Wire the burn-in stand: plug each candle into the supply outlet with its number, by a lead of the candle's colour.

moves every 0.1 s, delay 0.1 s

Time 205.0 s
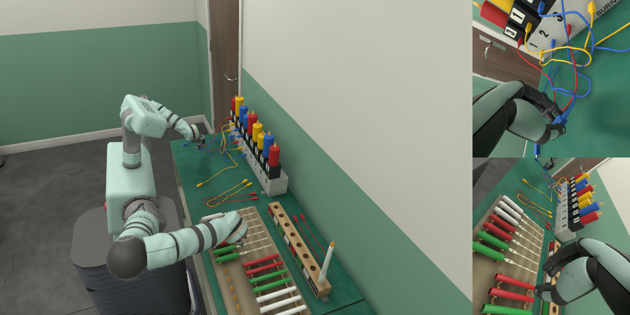C536 R507706413519598497512500599021t513522604i520556605m506556605e441642351 L449747609483597516452505412008t512472604i520452605m505451605e380672599

L511497485499518500500t502486495m499506497
L511497486499518500500t502487496
L512497486499518500500i499508497m499505498
L512496486499518500500
L512496485499518500500
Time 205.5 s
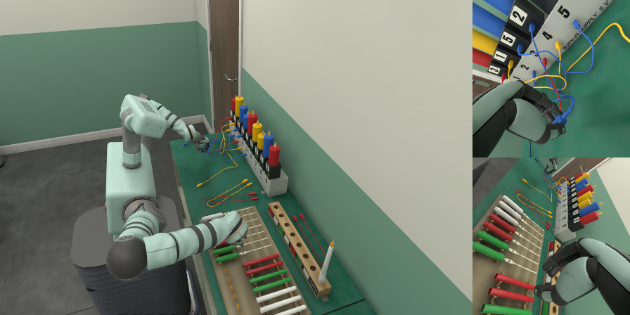C536 R507706413519598497512500599021t513522604i520556605m506556605e441642351 L456747601488597519425504434007t512472604i520452605m505451604e379671599

L511497485499518500500
L511497486499518500500
L512497486499518500500t501488496i498507498
L512497486499518500500
L512497486499518501500
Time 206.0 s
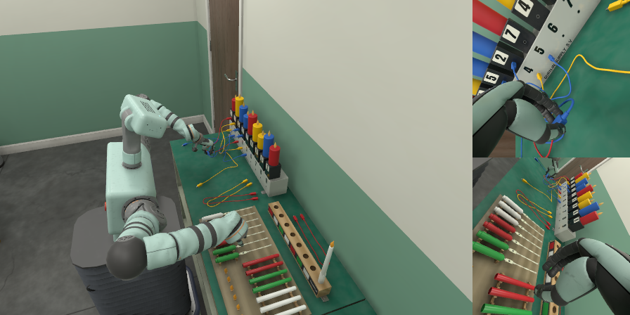C536 R507706413519598497512500599021t513522604i520556605m506556605e441642351 L464745593495598521406503466007t512472604i520452606m505451605e380672599

L511497486499518501500t501489497m500504498
L511497485499518500500t501490497
L511497486500518500500i499506497
L512496486500518500500t501491497i499505498m500503499
L512497486499518500500
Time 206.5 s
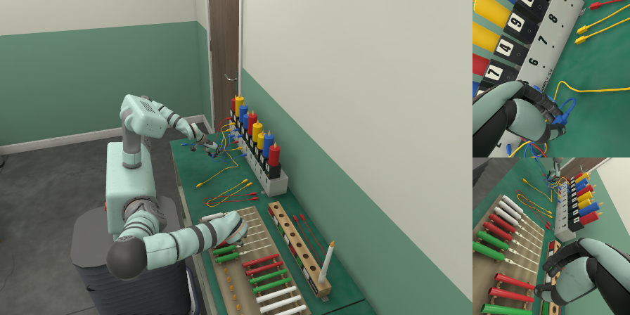C536 R507706413519598497512500599021t513522604i520556605m506556605e441642351 L470745586500598521400501497007t512472604i520453606m505451604e382674600

L512497486500519500500t502490497i499506498
L512497488500518501500t502489497m500504498
L513498491500517501500i499507498m500505498
L514499494500517500500
L515500497500517499500
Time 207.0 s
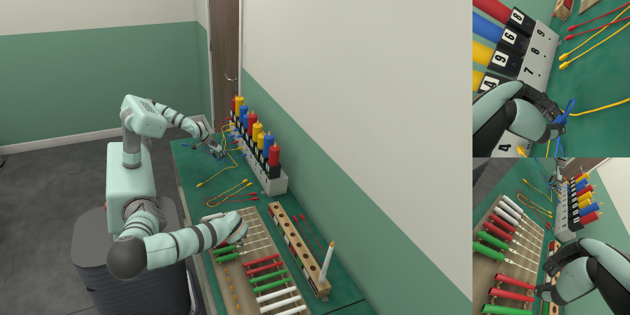C536 R507706413519598497512500599021t513522604i520556605m506556605e441642351 L477744579506598519405499531007t512472604i520452606m505451605e386679601

L515500500501517499500
L515500501501517500500
L516500501501517500500
L517501501501517499500t501490497i498505498m499504498
L516500501501517499500t501491497m499503498
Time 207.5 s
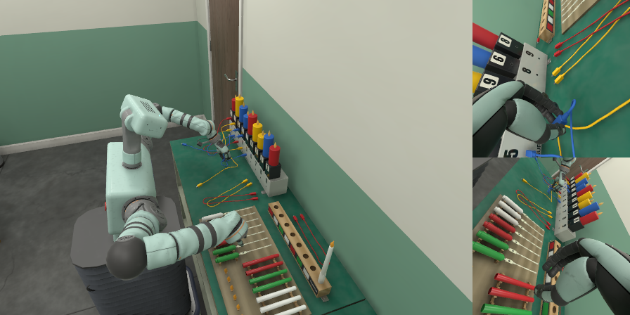C536 R507706413519598497512500599021t513522604i520556605m506556605e441642351 L487745578512598517420499559007t512472604i521453606m506451605e394686601

L516500501500516499500t501492498m500503499
L516500501500516499500t502491498i499505498
L516501501501517499500t502487496i499507497m500505498
L516500502501517499500
L516501502501516500500t501489497i499506498m499504498
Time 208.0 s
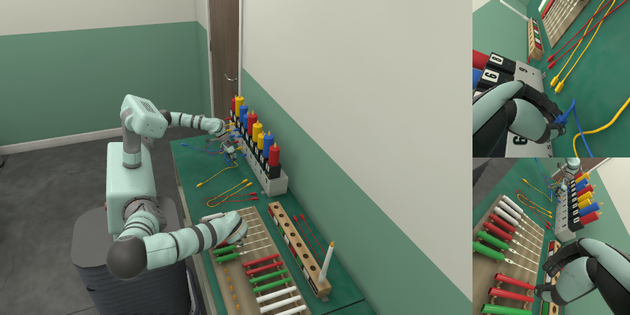C536 R507706413519598497512500599021t513522604i520556605m506556605e441642351 L497746579518598512445500584007t512472605i520452605m506451605e408697599

L516502501501515500500t501490497
L516504501501513499500
L515509502501509499500
L513514503500505500500t501491497
L510513503500502500500i499505498
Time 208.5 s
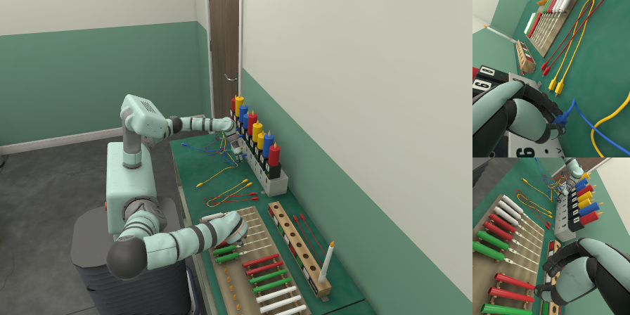C536 R507706413519598497512500599021t513522604i520556605m506556605e441642351 L506749580521597508466500594007t512472605i520452606m505451605e419701594

L506509502t501493498m500502499
L502504501
Lt501491498m500503499
Lt501490497m500504498
Li499506498
